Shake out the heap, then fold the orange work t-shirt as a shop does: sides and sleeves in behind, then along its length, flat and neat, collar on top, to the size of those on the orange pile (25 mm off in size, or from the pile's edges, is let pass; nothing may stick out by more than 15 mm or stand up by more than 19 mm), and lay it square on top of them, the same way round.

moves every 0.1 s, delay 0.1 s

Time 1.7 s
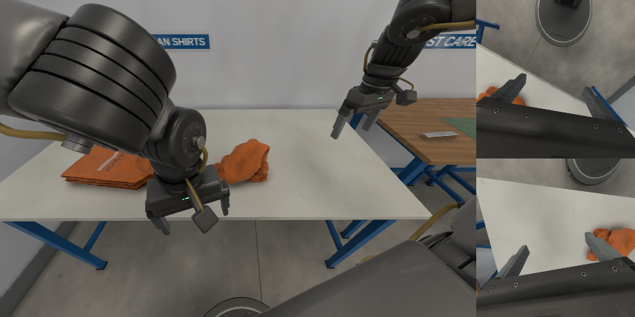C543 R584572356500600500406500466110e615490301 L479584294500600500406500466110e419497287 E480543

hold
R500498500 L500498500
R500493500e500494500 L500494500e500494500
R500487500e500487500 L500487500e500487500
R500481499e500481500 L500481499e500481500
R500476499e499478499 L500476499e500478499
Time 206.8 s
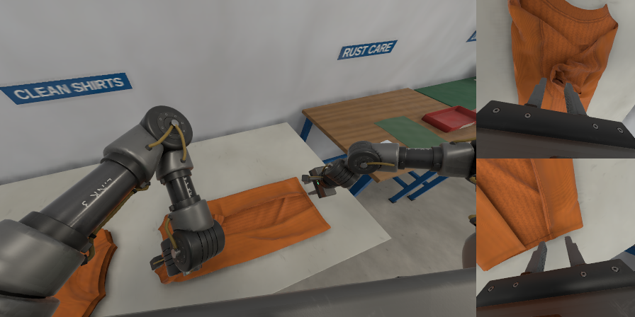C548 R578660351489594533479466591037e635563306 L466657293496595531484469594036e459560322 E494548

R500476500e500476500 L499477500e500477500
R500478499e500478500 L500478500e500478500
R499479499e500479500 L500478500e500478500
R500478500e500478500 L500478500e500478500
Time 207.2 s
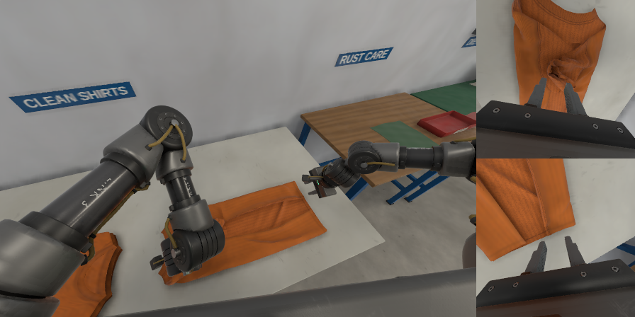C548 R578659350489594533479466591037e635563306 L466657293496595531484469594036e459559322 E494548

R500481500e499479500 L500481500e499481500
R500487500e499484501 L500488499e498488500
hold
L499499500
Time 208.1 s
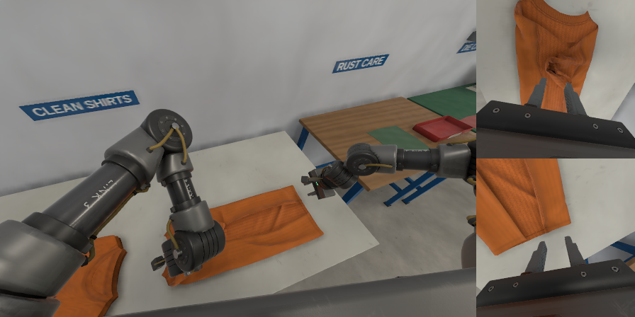C548 R578661350489594533479466591037e635564306 L466659293496595531484469594036e459561322 E494548

B500500515
B500500526
R498500501 B500500536
B500500545
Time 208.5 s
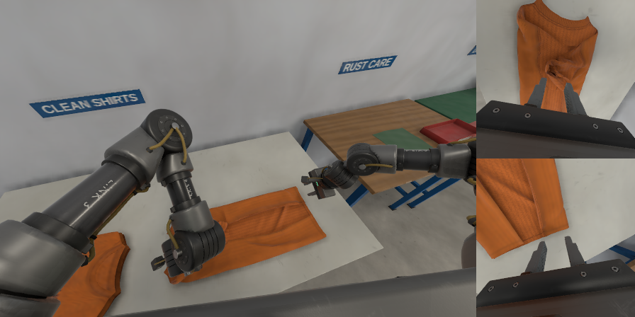C548 R577661351489594533479466591037e633564308 L466659293496595531484469594036e457561321 E494548

B500500553
R499499500 L499500499 B500500561
R499499500 B500500568
B500500574
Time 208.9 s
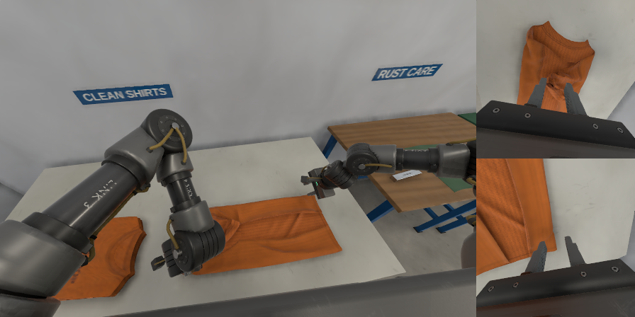C548 R577661351489594533479466591037e632564310 L466659292496595531484469594036e456562320 E494548

L499500500 B500500579
R498500500 B500500582
L499500500500499500500 B499500584
B499500586
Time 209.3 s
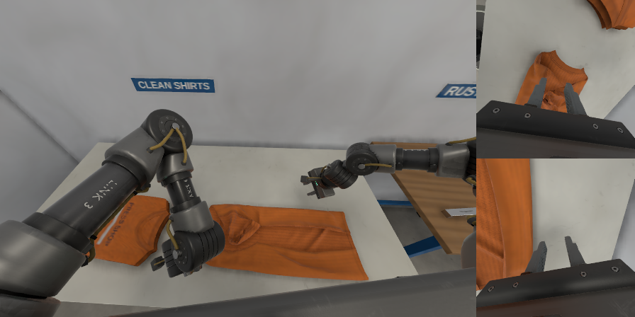C548 R577661351489594532479466592037e631564310 L466659292496595531484469594036e456561320 E494548

B499500587
R500499499 B500500585
B500500582
B500500579
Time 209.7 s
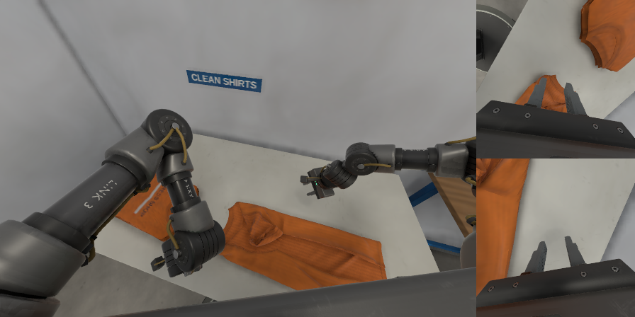C548 R577661351489594532479466592037e632564311 L466659292496595531484469594036e456561320 E494548

B500500573
B500500569
B499500561
R501499499 B499500554
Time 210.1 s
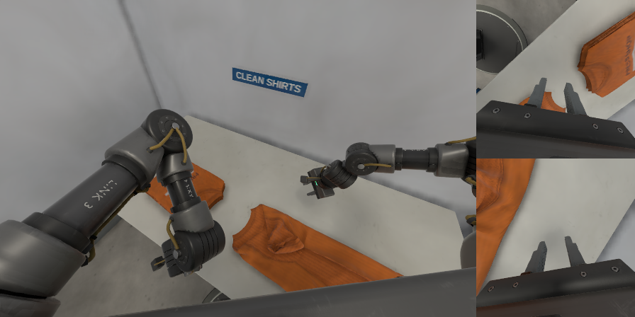C548 R577661351489594532479466592037e632564309 L466659292496595531484469594036e457561320 E494548

B500500544
B500500536
B500500526
R501500500 L501500500 B500500516
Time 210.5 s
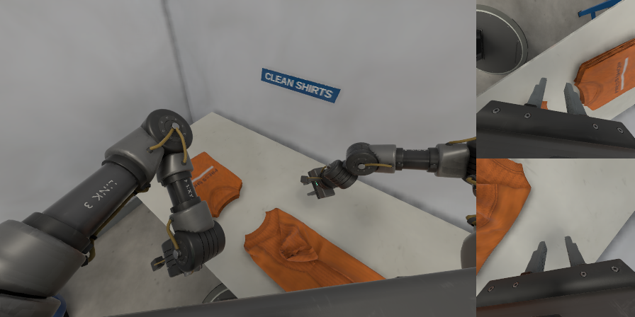C548 R577661351489594532479466592037e634564307 L466659292496595531484469594036e458561321 E494548

R502500499 L501499500500501500500
hold
hold
hold
